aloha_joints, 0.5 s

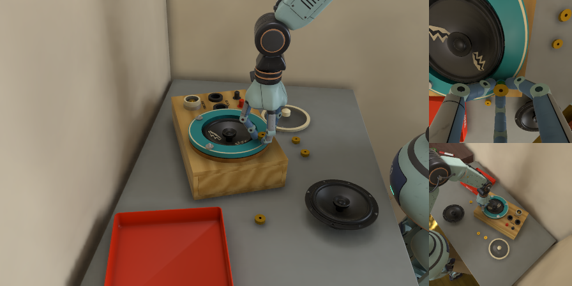R joints -12 23 113 -1 39 -167, 437 96 134, 0 1 -100, -100 0 0, 18, tips 0 -17 146, 16 8 146, -14 8 146. Torso joints 318. Base. Camera 318 918 688, 23 -78 -58, -96 -28 1
[-0.212, 0.410, 1.978, -0.017, 0.678, -2.915, 0.13, 0.000, -0.017, 0.146, 0.016, 0.008, 0.146, -0.014, 0.008, 0.146, 0.318, 0.000, 0.000, 0.000]

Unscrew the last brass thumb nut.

[-0.212, 0.407, 1.979, -0.020, 0.681, -1.907, 0.20, 0.000, -0.022, 0.147, 0.020, 0.010, 0.146, -0.020, 0.010, 0.146, 0.318, 0.000, 0.000, 0.000]
